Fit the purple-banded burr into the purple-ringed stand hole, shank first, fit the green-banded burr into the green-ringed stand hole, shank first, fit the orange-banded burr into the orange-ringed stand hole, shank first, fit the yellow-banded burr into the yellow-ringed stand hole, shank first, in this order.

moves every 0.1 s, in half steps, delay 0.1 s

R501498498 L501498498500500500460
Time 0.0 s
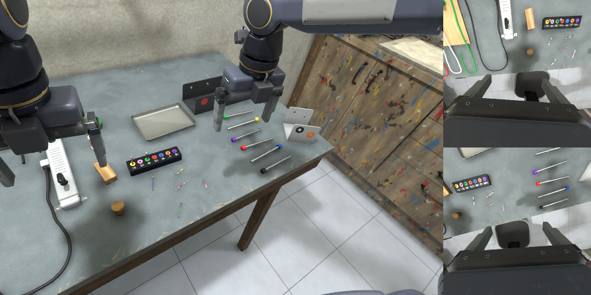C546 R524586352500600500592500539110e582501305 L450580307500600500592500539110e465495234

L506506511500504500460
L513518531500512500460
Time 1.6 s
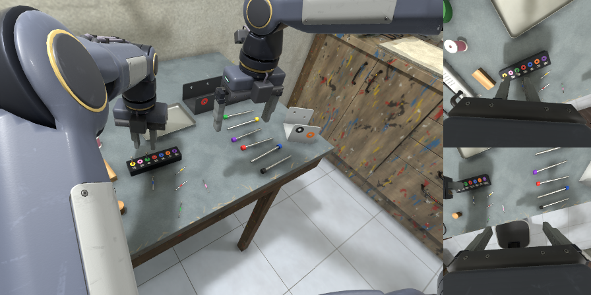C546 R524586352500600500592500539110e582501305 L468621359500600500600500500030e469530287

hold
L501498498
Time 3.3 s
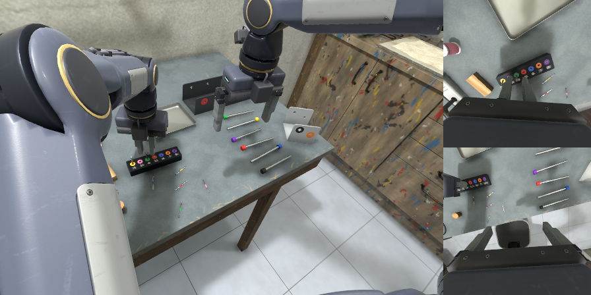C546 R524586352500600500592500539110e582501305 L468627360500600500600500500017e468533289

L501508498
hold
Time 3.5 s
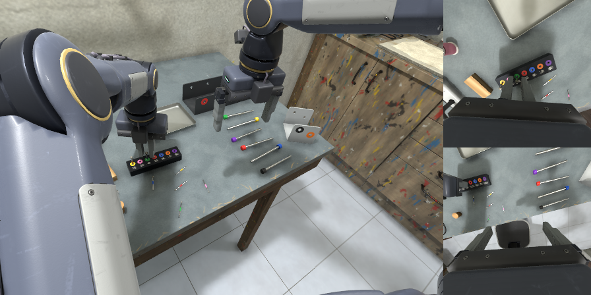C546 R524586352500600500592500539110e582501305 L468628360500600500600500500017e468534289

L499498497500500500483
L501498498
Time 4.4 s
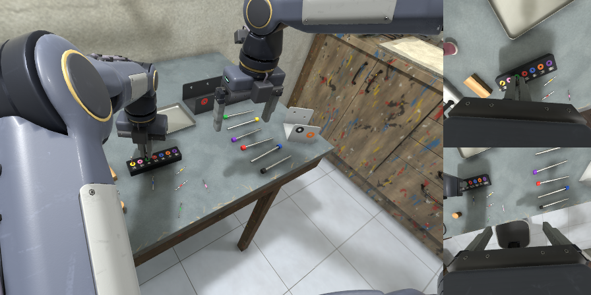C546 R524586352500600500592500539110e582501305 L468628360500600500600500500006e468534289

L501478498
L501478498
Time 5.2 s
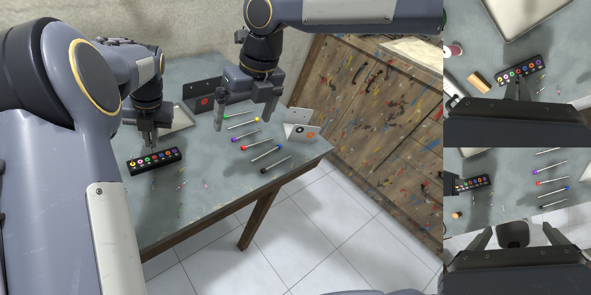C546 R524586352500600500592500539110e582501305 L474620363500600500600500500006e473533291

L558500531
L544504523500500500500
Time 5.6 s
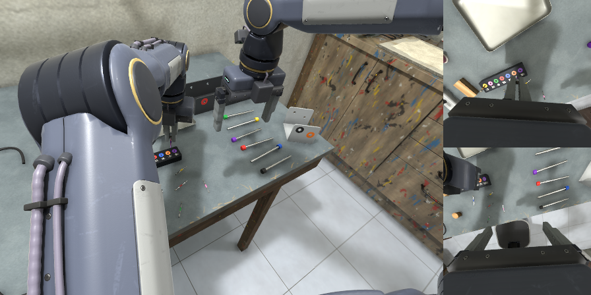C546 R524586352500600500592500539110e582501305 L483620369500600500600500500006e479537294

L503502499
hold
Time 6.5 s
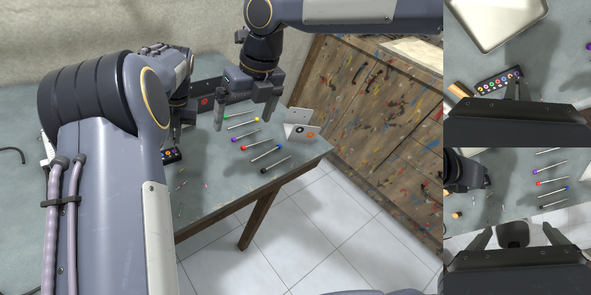C546 R524586352500600500592500539110e582501305 L485623370500600500600500500006e480539295

L502506496
L502504496
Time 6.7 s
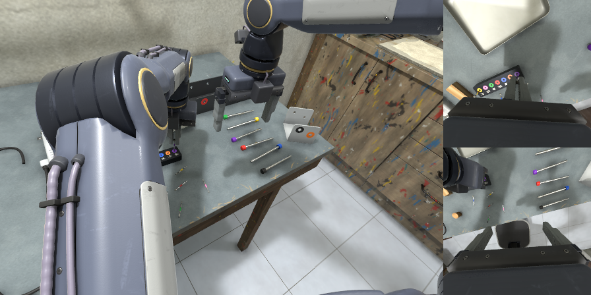C546 R524586352500600500592500539110e582501305 L485624370501600500600499500006e479539296

L501504498
L501506498
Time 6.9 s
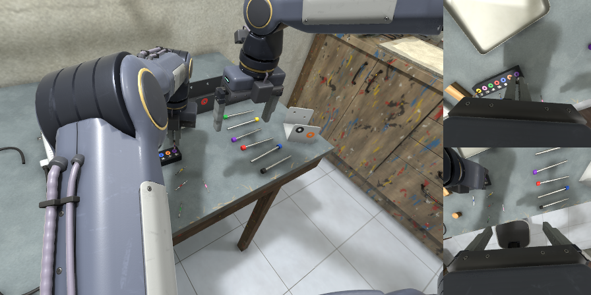C546 R524586352500600500592500539110e582501305 L485625370501600500600499500006e479539296

L501508498
L499508497
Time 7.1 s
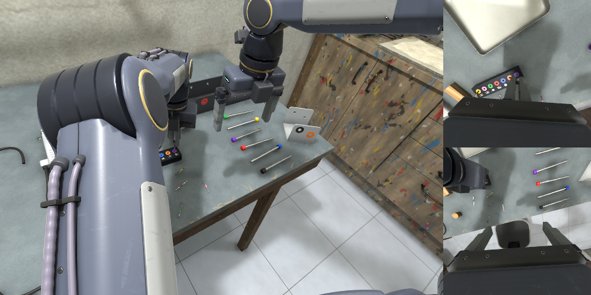C546 R524586352500600500592500539110e582501305 L485625370501600500600499500006e480540296

L499508497
L501508498
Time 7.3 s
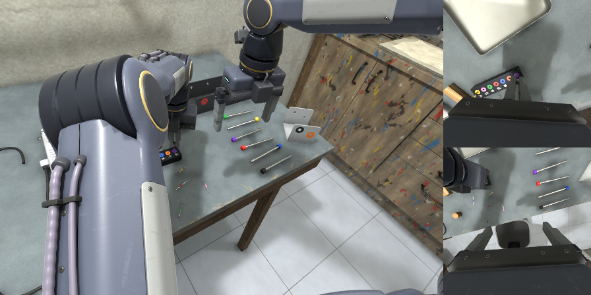C546 R524586352500600500592500539110e582501305 L485627370501600500600499500006e479540296

L501508498
L501506498
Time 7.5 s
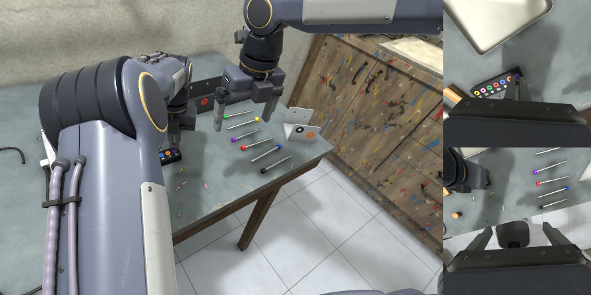C546 R524586352500600500592500539110e582501305 L485628370501600500600499500006e479540296

hold
hold
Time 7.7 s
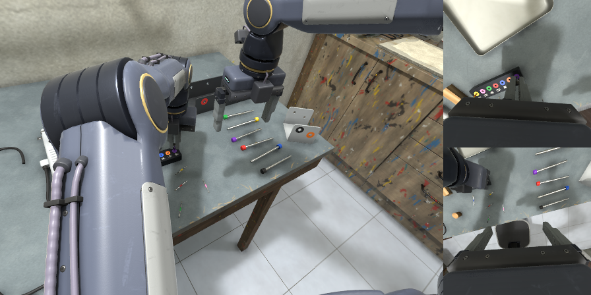C546 R524586352500600500592500539110e582501305 L485628370501600500600499500006e479541296

hold
L501500498500500500520
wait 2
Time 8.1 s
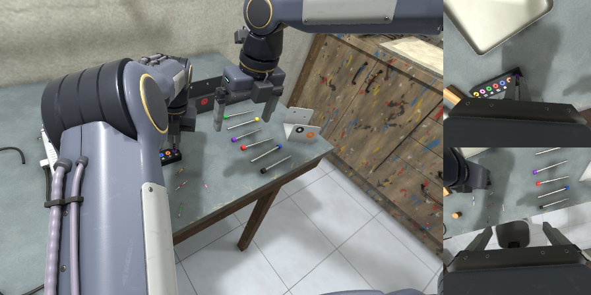C546 R524586352500600500592500539110e582501305 L485628370501600500600499500006e479541296

hold
hold
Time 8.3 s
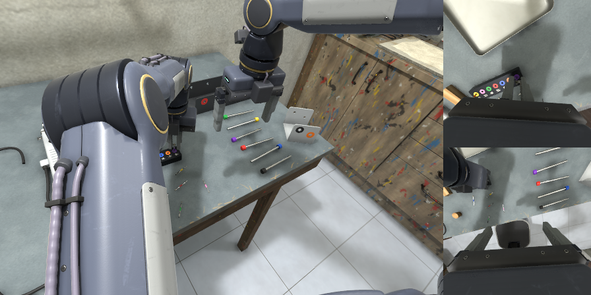C546 R524586352500600500592500539110e582501305 L485629370501600500600499500026e479541296

hold
hold
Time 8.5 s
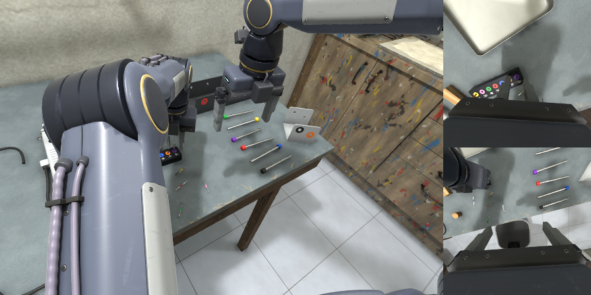C546 R524586352500600500592500539110e582501305 L485629370501600500600499500026e479541296

hold
R517498501 L500476496497500501500
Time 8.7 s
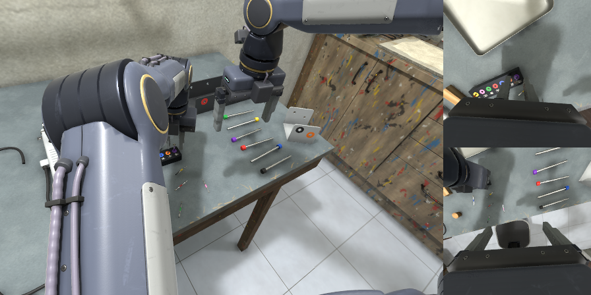C546 R524586352500600500592500539110e582501305 L485629370501600500600499500026e479541296

R538496503 L501458492493500501500
R558492507 L505454478482502501500
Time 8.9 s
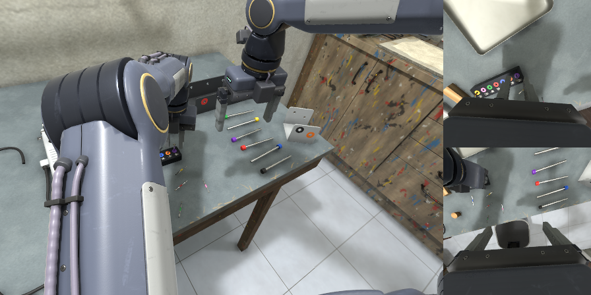C546 R526586352500600500592500539110e582501304 L485626369501600499600499500026e480541296

R570492508 L508466460471502501500
R574492510 L514480436465502500500
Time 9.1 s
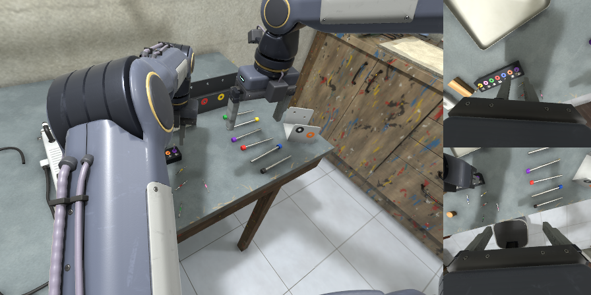C546 R533585353500600500592500539110e586500303 L486621367500600491600500500026e481540296

R568492509 L519492415462502501500
R552492505 L521502398462502501500
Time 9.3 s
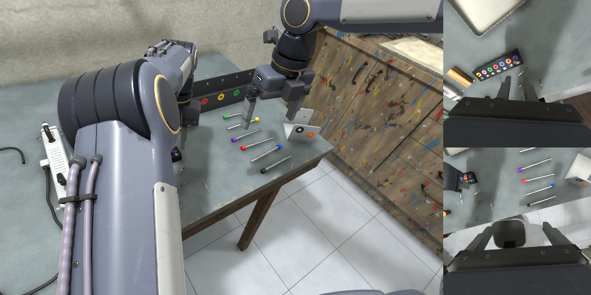C546 R542584355500600500592500539110e593498301 L488620357500597475600500499026e483540297

R536496502 L522514392462502501500
R519496502 L523524390462502501500
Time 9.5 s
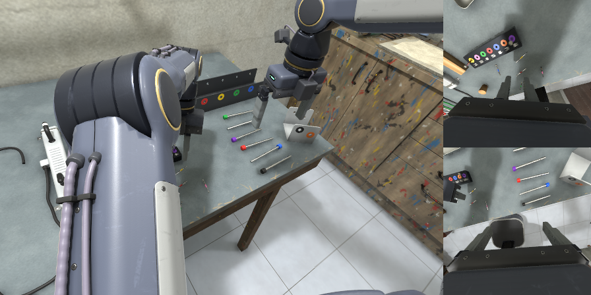C546 R546584355500600500592500539110e595498300 L490621346499593462600500498026e483538296

L520532398462502501500
L517536418462502501500
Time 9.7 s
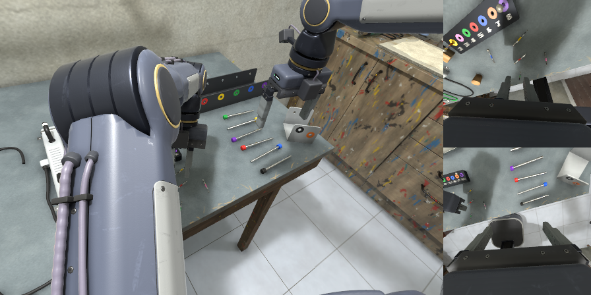C546 R547584355500600500592500539110e596498299 L493624336498587451600500497026e483537296

L513540438465502500500
L507532464474502500500
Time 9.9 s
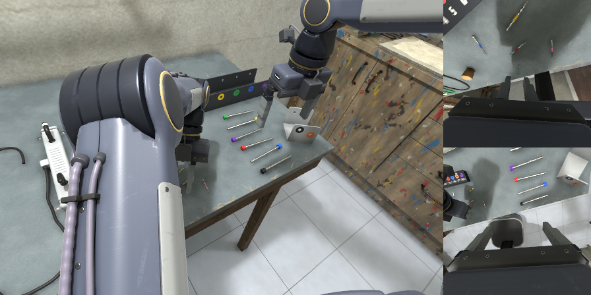C546 R547584355500600500592500539110e595498299 L494629329498580440600500496026e484542298

L502524479482502501500
L502512490491500501500
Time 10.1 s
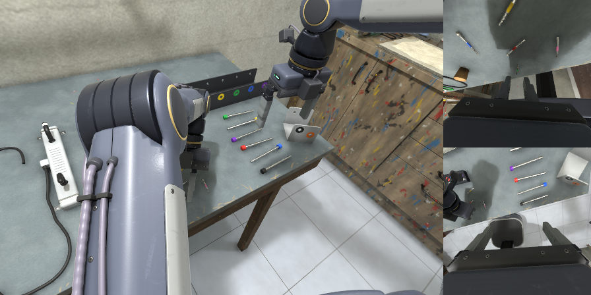C546 R547584355500600500592500539110e595498299 L494631327497576435600500496026e484544299

hold
hold
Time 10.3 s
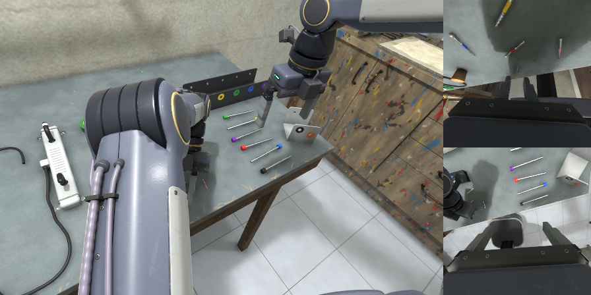C546 R547584355500600500592500539110e595498299 L495632327497574433600500496026e485547300

L498498499500500500500
hold
R500498496
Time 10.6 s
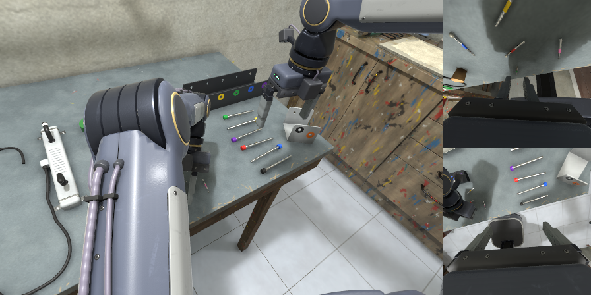C546 R547584355500600500592500539110e595498299 L495632327497574433600500496026e485547300

hold
hold
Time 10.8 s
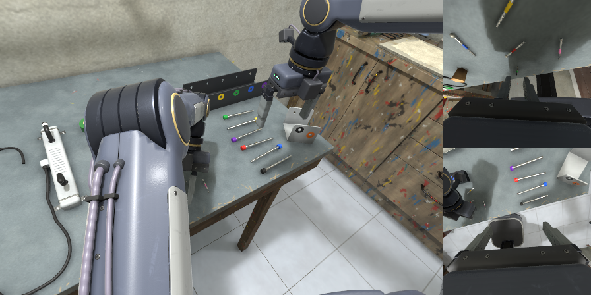C546 R547584355500600500592500539110e595498299 L494632327497574433600500496026e485547300

hold
L499510497500498500488
L500520496
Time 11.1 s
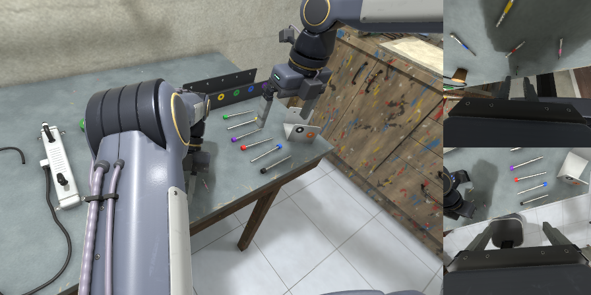C546 R547583355500600500592500539110e596498299 L494632327497574433600500496026e485548300

L500520496500498500500
L499512497
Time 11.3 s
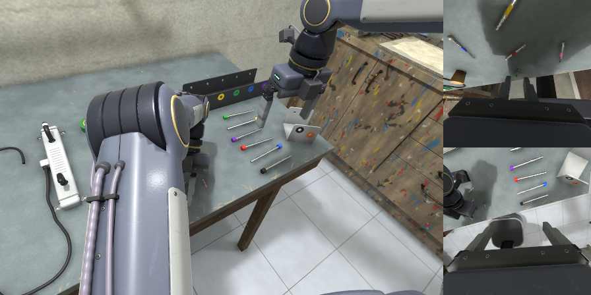C546 R547584355500600500592500539110e596498299 L494635326498574433600500497026e485549300

L498510499
L499510497
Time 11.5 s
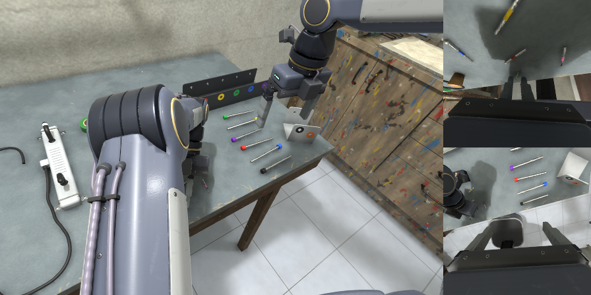C546 R547584355500600500592500539110e596498299 L494636326498574433600500497014e485550301

hold
hold
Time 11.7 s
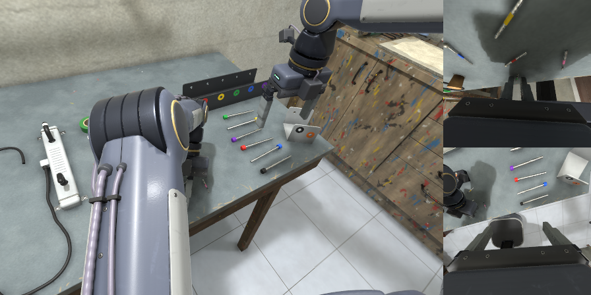C546 R547584355500600500592500539110e596498299 L494637327498574433600500497014e485550301

L501500498500500500486
hold
hold
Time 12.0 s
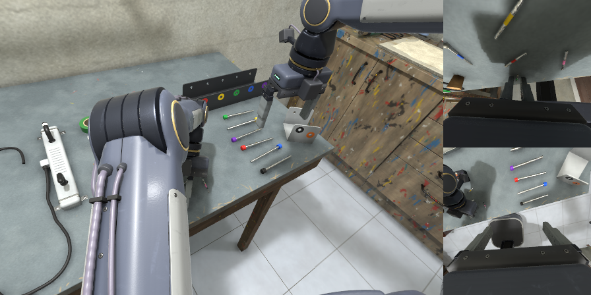C546 R547584355500600500592500539110e596498299 L494637327498574433600500497014e485551301

hold
hold
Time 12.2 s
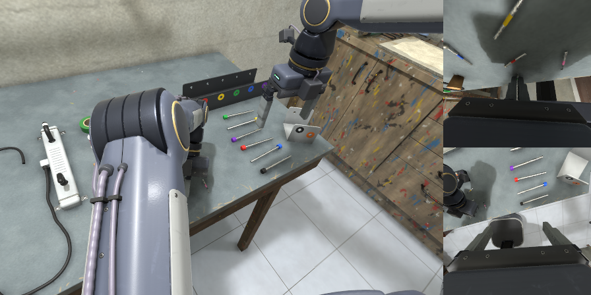C546 R547584355500600500592500539110e596498299 L494637327498574433600500497003e485551301

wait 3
L499484497504500500500
L498466499511500500500e484462487
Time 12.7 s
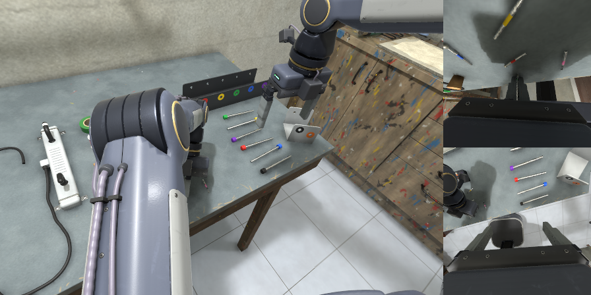C546 R547584355500600500592500539110e595498299 L494637327498574433600500497002e485549300

L497462501520500500500
L492470503529500499500
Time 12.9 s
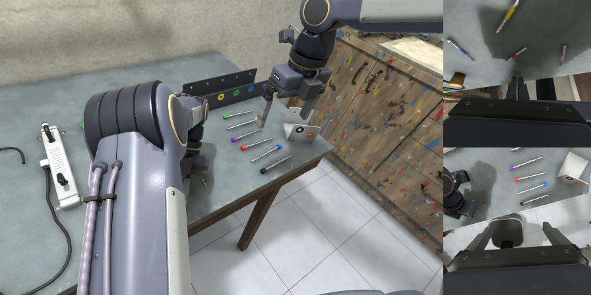C546 R547584355500600500592500539110e596498299 L494633327498577437600500497002e482543298

L488474508536500498500
L486476513538500499500
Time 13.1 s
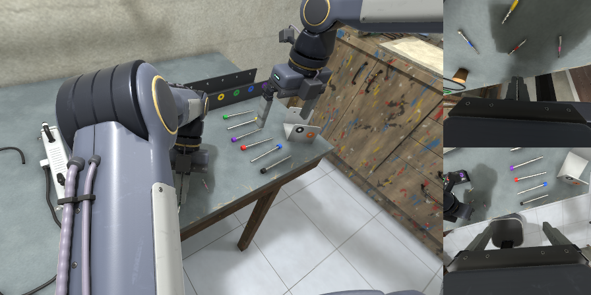C546 R547584355500600500592500539110e596498299 L493630327498584446600500497002e480535294

L481478518538500499500
L478478521538500499500
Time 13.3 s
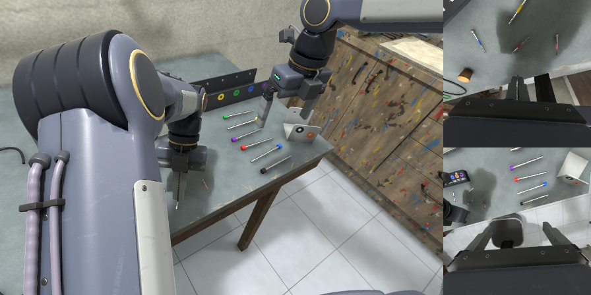C546 R547584355500600500592500539110e596498299 L492628329499589455600500497002e479532292

L475480524538500499500
L471480527538500499500
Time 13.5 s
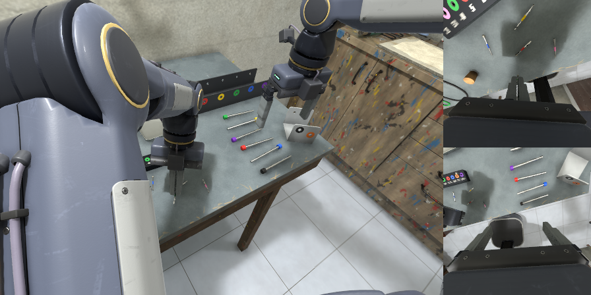C546 R547584355500600500592500539110e596498299 L489626332499595470600500497002e475523285

L468484530538500499500
L467484532538500499500
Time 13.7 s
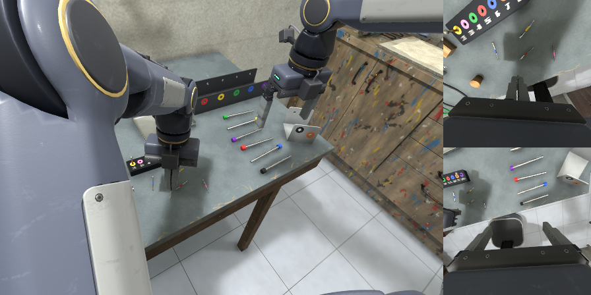C546 R547584355500600500592500539110e595498299 L486624335500599483600500497002e472519281

L469488532538500499500
L468488534538500499500
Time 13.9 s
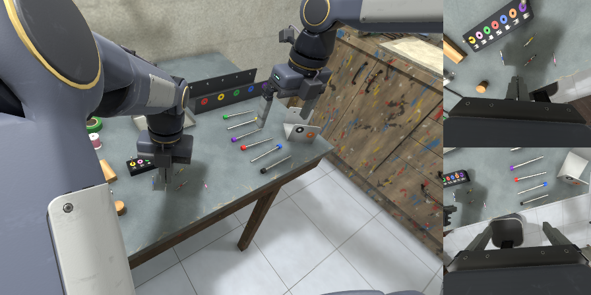C546 R547584355500600500592500539110e595498299 L483622338500600497600500497002e470516277

L468492534538500499500
L468492534537500500500
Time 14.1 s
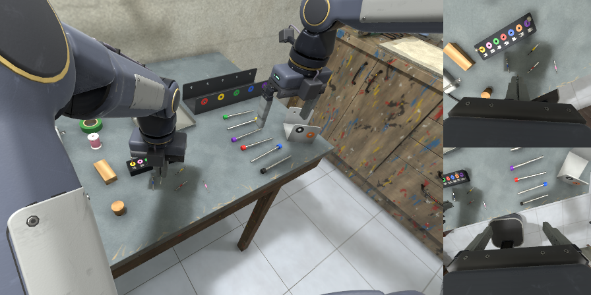C546 R547584355500600500592500539110e595498299 L479622342501599510600500497002e468515274

L471494533537500500500
L471498533538500499500
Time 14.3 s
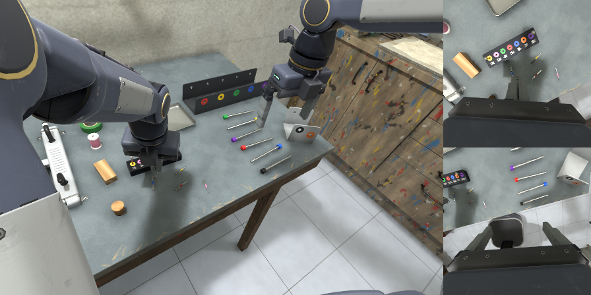C546 R547584355500600500592500539110e595498299 L476621346500597523600500497002e467513272

L473500532538500499500
L477502529538500499500
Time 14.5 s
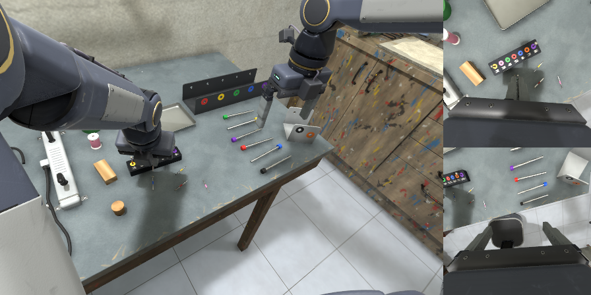C546 R547583355500600500592500539110e595498299 L473621349501593536600500497002e465513271

L479506528538500499500
L483508525538500499500
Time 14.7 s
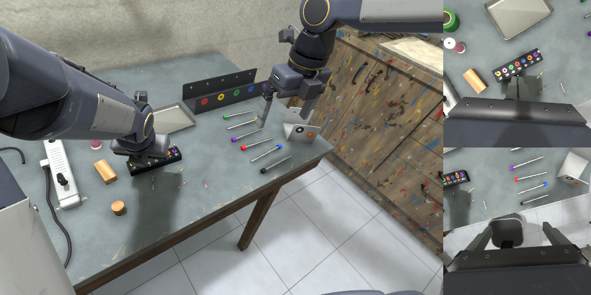C546 R547583355500600500592500539110e595498299 L471621352501589545600500497002e465513271

L488510523535500500500
L493510521533500499500
